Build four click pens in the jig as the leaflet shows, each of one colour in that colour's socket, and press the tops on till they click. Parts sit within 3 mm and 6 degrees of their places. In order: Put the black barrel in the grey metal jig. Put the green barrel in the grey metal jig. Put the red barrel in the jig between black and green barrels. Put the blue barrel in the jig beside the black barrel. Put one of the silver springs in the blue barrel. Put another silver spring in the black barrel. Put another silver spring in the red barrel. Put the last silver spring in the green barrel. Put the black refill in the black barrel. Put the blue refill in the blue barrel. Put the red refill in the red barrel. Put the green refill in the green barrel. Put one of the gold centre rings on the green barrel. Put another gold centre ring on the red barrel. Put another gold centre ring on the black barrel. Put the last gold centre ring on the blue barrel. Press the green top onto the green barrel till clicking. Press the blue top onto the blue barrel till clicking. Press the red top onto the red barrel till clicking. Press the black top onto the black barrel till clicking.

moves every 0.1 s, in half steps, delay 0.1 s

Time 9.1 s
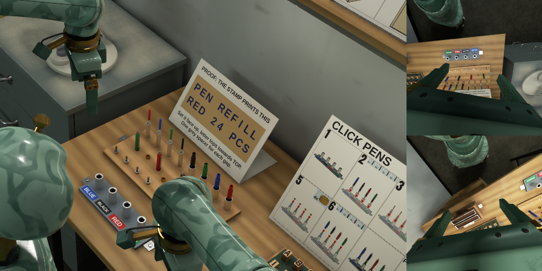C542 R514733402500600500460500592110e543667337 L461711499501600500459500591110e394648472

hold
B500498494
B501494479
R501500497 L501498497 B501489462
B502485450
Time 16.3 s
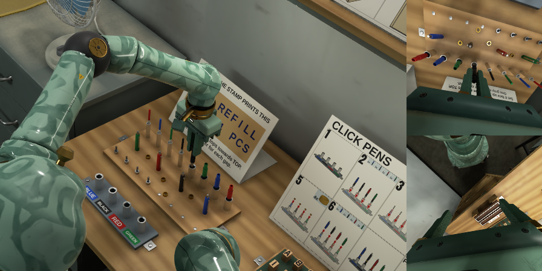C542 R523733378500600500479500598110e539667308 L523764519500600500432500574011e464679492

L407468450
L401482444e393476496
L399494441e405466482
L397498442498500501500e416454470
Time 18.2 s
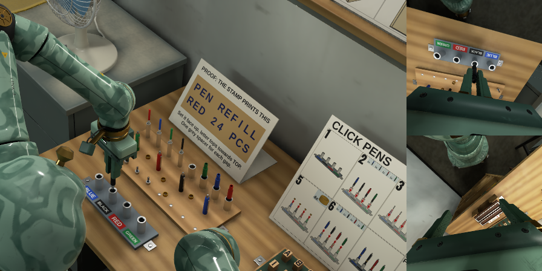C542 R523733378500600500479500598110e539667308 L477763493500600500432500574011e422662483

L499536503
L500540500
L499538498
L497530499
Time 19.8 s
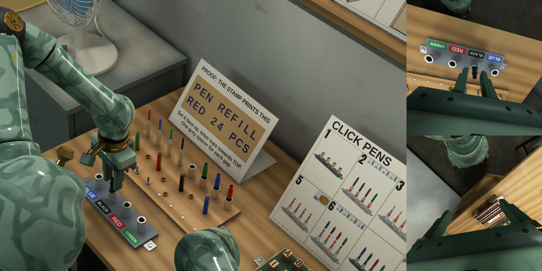C542 R523733378500600500479500598110e539667308 L477770494500600500432500574028e425667487

L534424511e495478486
L556426518
L577446524500500500500
L591466527
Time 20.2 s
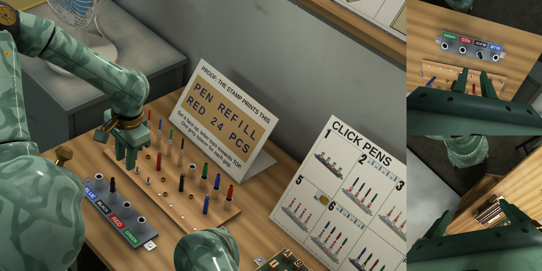C542 R523733377500600500479500598110e539667308 L484756496500600500432500574028e425662484

L598486530
L599498531
L598510533
L598518533
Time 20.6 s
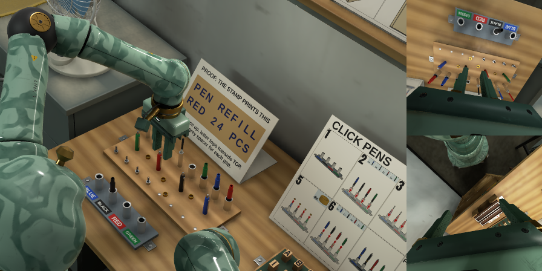C542 R523733378500600500479500598110e539667308 L507752503499600500432500574028e440667490

L596528531
L590534528
L574538522
L553536517
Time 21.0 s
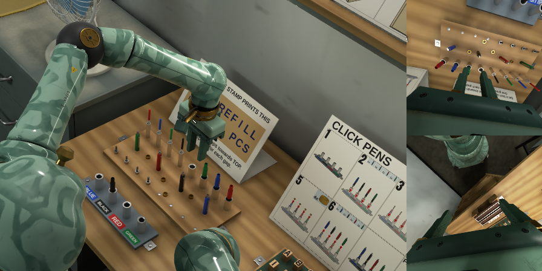C542 R523733378500600500479500598110e539667308 L527758509499600499432500574028e461673491

L527530511
L508522504
L498512501
hold
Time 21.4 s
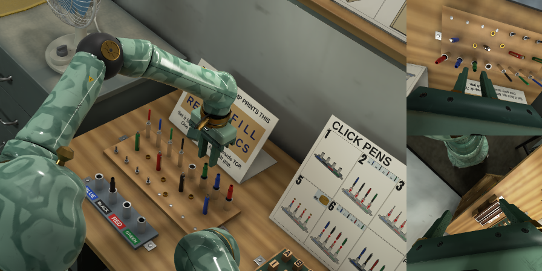C542 R523733378500600500479500598110e539667308 L532764511500600500432500574028e470678490

hold
hold
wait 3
L500516500
L500532500
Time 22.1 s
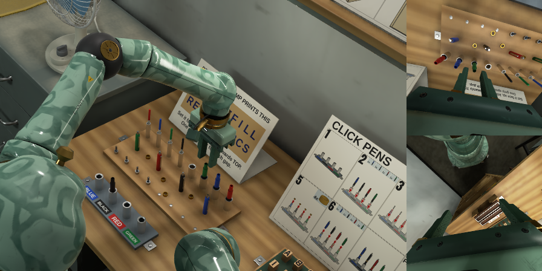C542 R523733378500600500479500598110e539667308 L532764511500600500432500574028e470678490

L500542500
L500542500
L500532500
L500518500
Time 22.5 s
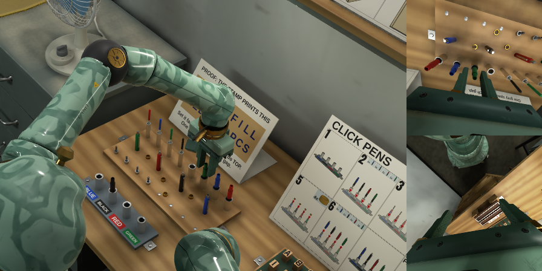C542 R523733378500600500479500598110e539667308 L532773511500600500432500574028e473682490

hold
L497502499
L497500499
L500498500500500500481
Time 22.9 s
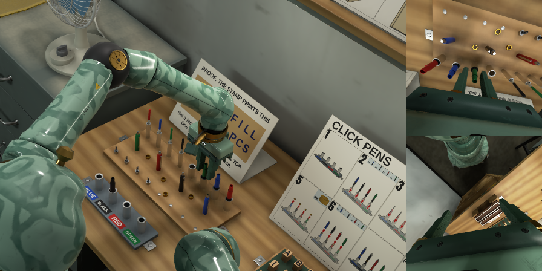C542 R523733378500600500479500598110e539667308 L532775511500600500432500574028e473683490

L500498500
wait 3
L499500498500500500497
hold
hold
L500486500
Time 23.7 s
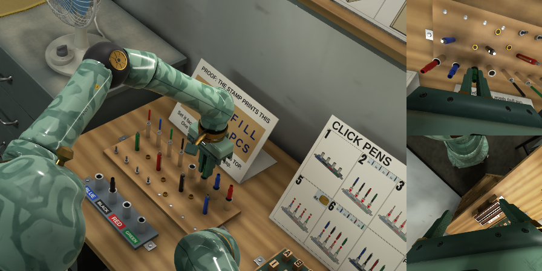C542 R523733378500600500479500598110e539667308 L532775511500600500432500574011e473683490

L500468500
L499448498
L493438493
L470442470
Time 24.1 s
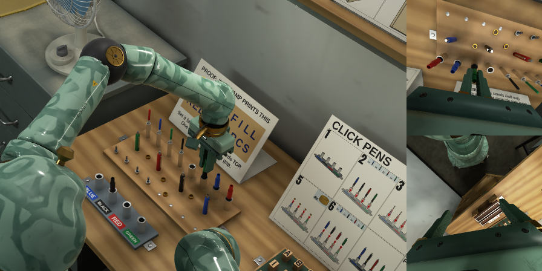C542 R523733378500600500479500598110e539667308 L532769511500600500432500574011e471680490

L444454444e435450501
L430470427
L424482421
L423492419
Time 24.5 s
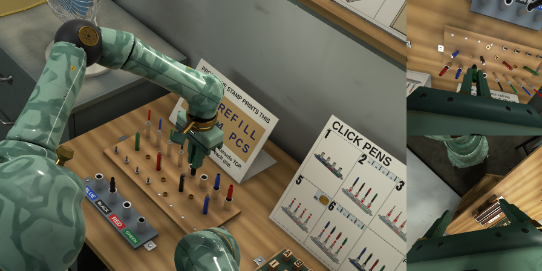C542 R523733378500600500479500598110e539667308 L522759501501600500432500574011e459671490

L422496418
L422500418
L425504423
L439512435
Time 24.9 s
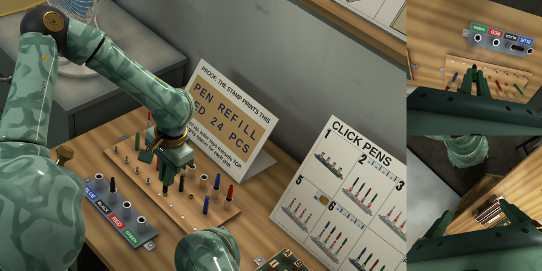C542 R523733378500600500479500598110e539667308 L506758484501600500432500574011e444664489

L454518451
L475520474
L489520491500500500500
hold
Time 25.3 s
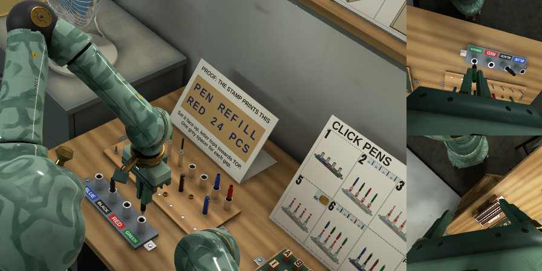C542 R523733377500600500479500598110e539667308 L496761473500600500432500574011e441662487

L500504500
hold
hold
hold
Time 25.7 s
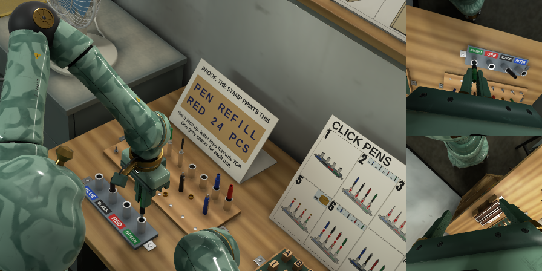C542 R523733378500600500479500598110e539667308 L496763473500600500432500574011e441662487

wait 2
L499510498
L498524497
L499534498
L500538500
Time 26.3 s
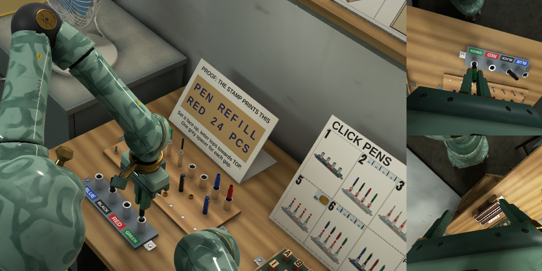C542 R523733377500600500479500598110e539667308 L496766473500600500432500574011e443664488

L500538500
L499532498
L499522498
L500512500500500500513
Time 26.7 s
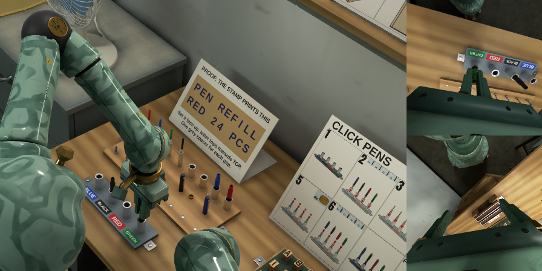C542 R523733378500600500479500598110e539667308 L496774473500600500432500574011e446670491

hold
hold
hold
hold
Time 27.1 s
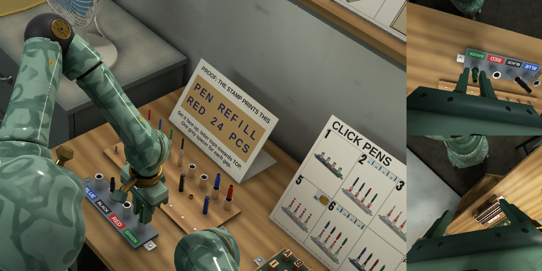C542 R523733378500600500479500598110e539667308 L496775473500600500432500574024e447671492

hold
L499484498
L500466500500500500504
L509442503
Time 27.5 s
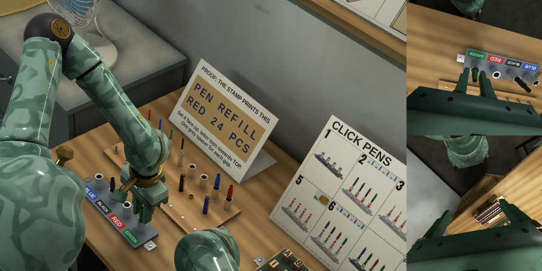C542 R523733378500600500479500598110e539667308 L496774473500600500432500574024e446670491

L523428509
L548428520
L575440531
L595460539
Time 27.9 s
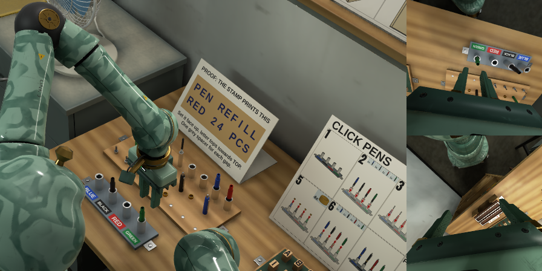C542 R523733377500600500479500598110e539667308 L502760475500600500432500574028e445662487

L602480542
L603496544
L604506545
L604516545e589544495
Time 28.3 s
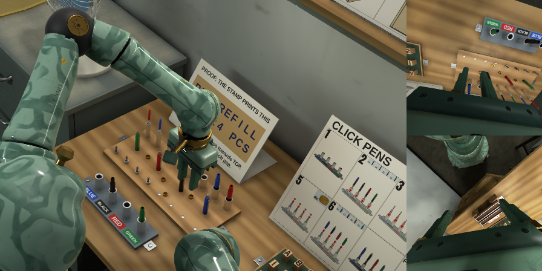C542 R523733378500600500479500598110e539667308 L523755484499600500432500574028e460664486

L599524541e578562500
L580530535e565562499
L557532526e552548494
L529528514e531530496
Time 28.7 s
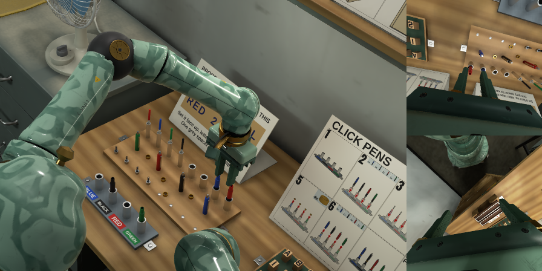C542 R524733378500600500479500598110e539667308 L543760493499600499432500574028e478675485

L509522506
L499512503
hold
hold
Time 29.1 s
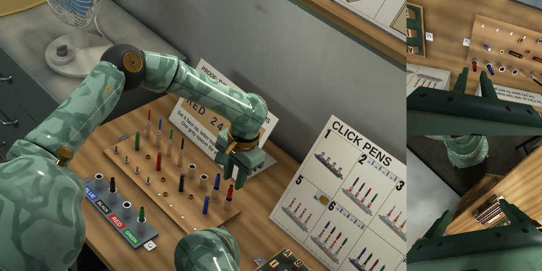C542 R523733378500600500479500598110e539667308 L547764495500600500432500574028e482679485

hold
hold
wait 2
L499516498
L498532497
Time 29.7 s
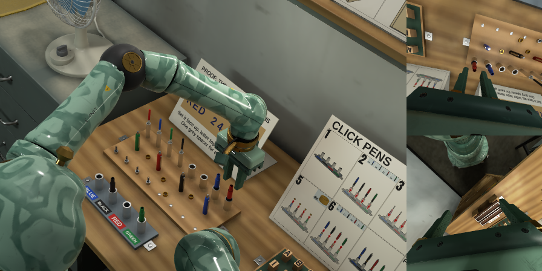C542 R523733378500600500479500598110e539667308 L547765495500600500432500574028e482679485

L497542499
L498540501
L499532498
L499518498
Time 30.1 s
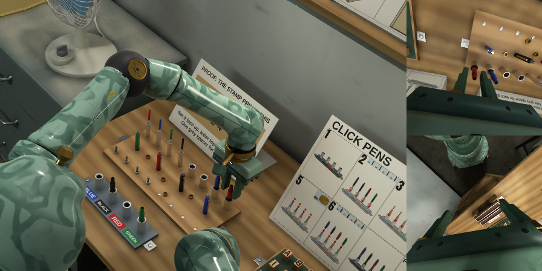C542 R523733378500600500479500598110e539667308 L547773495500600500432500573028e484683485

L500508500
hold
hold
L497498499500500500481
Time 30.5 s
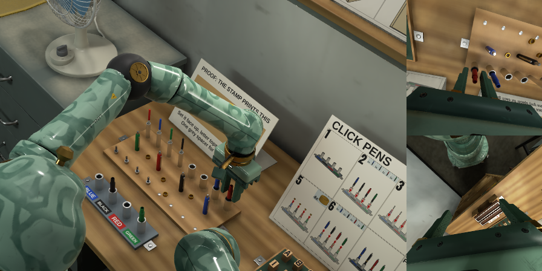C542 R523733378500600500479500598110e539667308 L547775494500600500432500574028e485685485

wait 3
L500498500500500500497
hold
hold
L499486498
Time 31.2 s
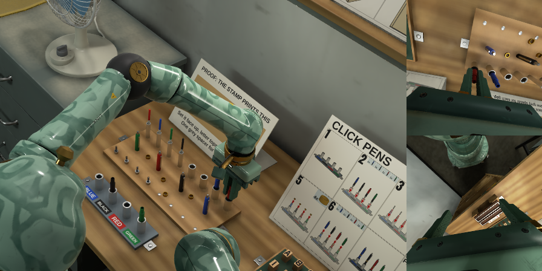C542 R523733378500600500479500598110e539667308 L547775495500600500432500574011e485684485

L499468498
L500448500
L494436499
L468428493
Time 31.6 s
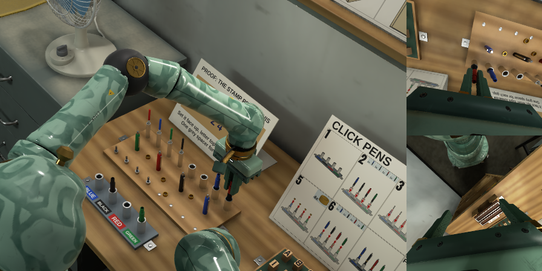C542 R523733378500600500479500598110e539667308 L547769495500600500432500574011e483681485

L439428489
L412448485
L395470482501500502500
L389490479
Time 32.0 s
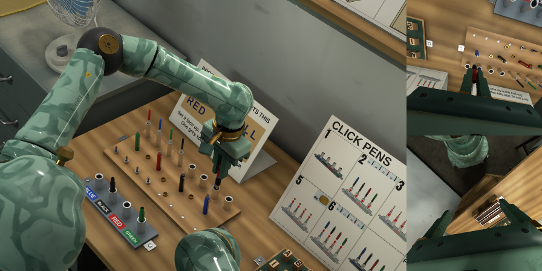C542 R523733377500600500479500598110e539667308 L536755493501600500432500574011e468672488

L389498479e384522529
L389506479e385536523
L393512479e401512505
L394518476e413484487
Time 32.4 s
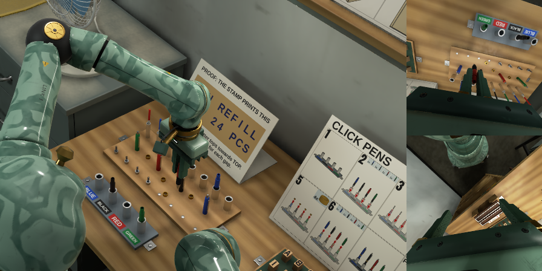C542 R523733378500600500479500598110e539667308 L512754489501600501432500574011e443676494

L393520479e420466475
L407524481
L430526487498500501500
L461526493
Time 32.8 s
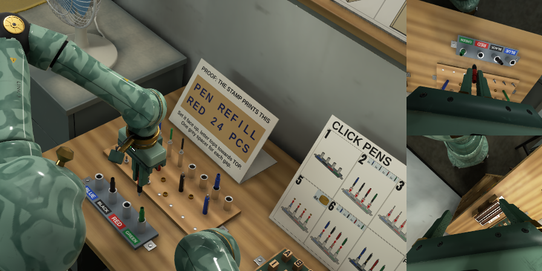C542 R523733377500600500479500598110e539667308 L494758484501600501432500574011e427671490

L486522497
L497514499
hold
hold
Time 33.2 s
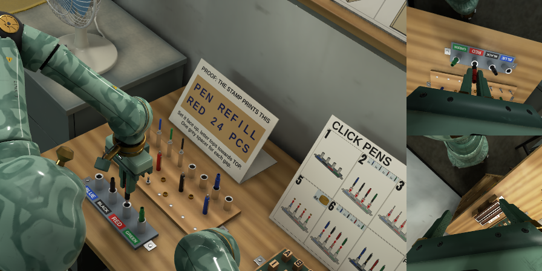C542 R523733378500600500479500598110e539667308 L487763483501600500433500574011e425671489

hold
hold
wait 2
L500510500
L500522500
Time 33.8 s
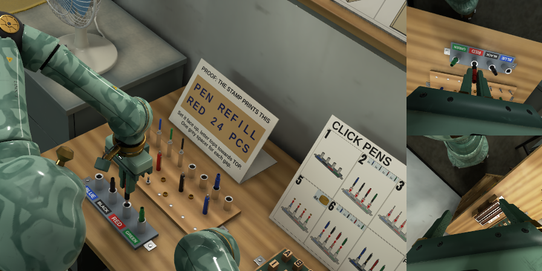C542 R523733378500600500479500598110e539667308 L487763483500600500432500574011e425671489

L498534501
L498538501
L500536500
L499532498
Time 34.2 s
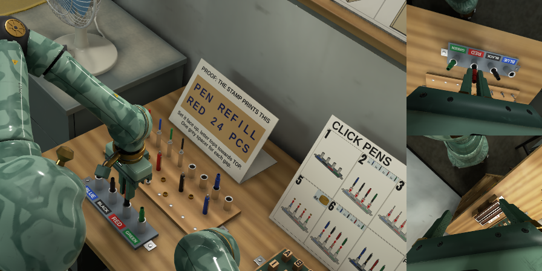C542 R523733378500600500479500598110e539667308 L487770484500600500432500574011e426675491

L499520498
L500512500500500500513
hold
hold
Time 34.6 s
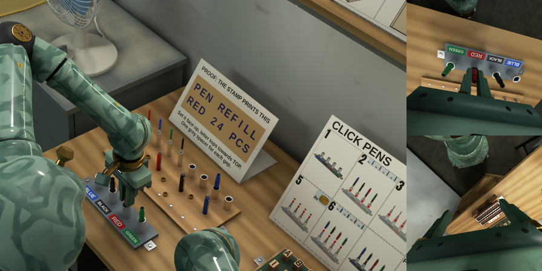C542 R523733378500600500479500598110e539667308 L487775483500600500432500574024e428678493

hold
hold
hold
L499484498
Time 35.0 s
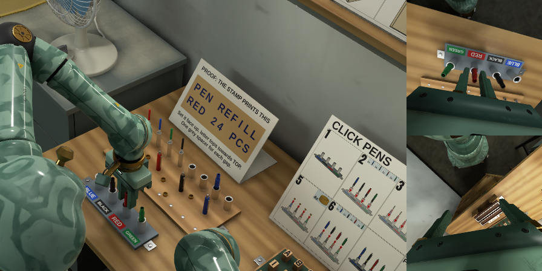C542 R523733378500600500479500598110e539667308 L487775483500600500432500574024e428679493

L500466500500500500504
L506448501
L518436505e492476488
L539434514e504494499
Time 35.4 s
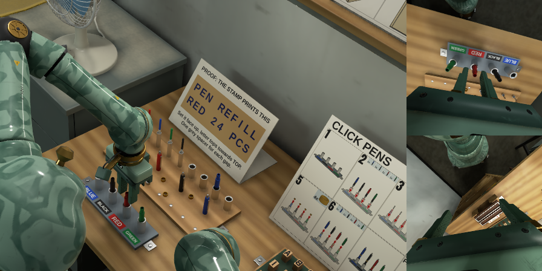C542 R523733378500600500479500598110e539667308 L487769484500600500432500574028e427674491

L561442521
L577458527
L588474532
L589486534e576524516
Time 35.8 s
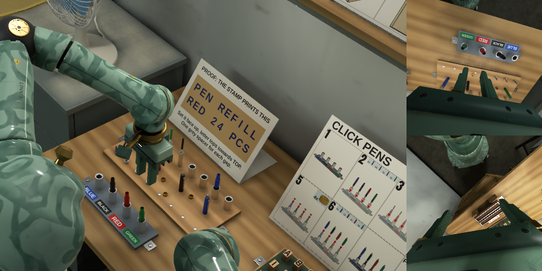C542 R523733377500600500479500598110e539667308 L499756488500600500432500574028e431676493

L586496533
L588504532502500499500
L590510533
L590516533
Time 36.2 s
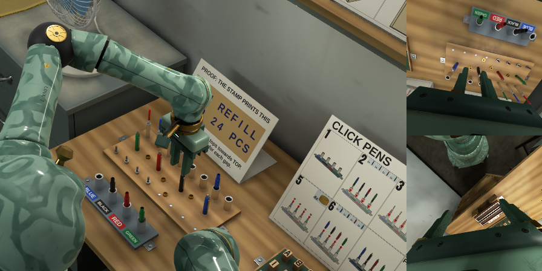C542 R523733378500600500479500598110e539667308 L518755495499600499432500573028e450677494

L589522531
L570526525
L552528520
L528526512
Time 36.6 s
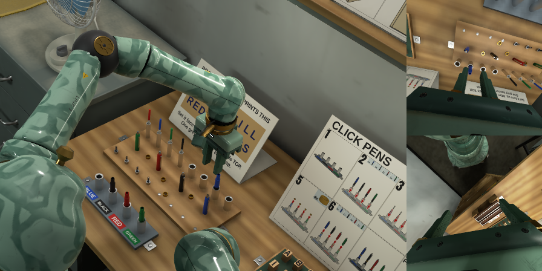C542 R523733378500600500479500598110e539667308 L536760501499600499432500573028e470677490

L509522503
L500512500
L498504501
hold
